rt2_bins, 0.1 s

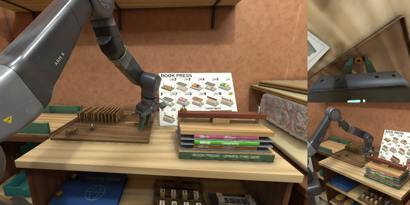R 654 89 821, 1 20 -98, -100 7 0, 34. Base. Camera 73 -326 1118, 83 51 -24, 52 -85 0

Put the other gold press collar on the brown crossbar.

0 128 128 128 127 128 128 254 128 128 128
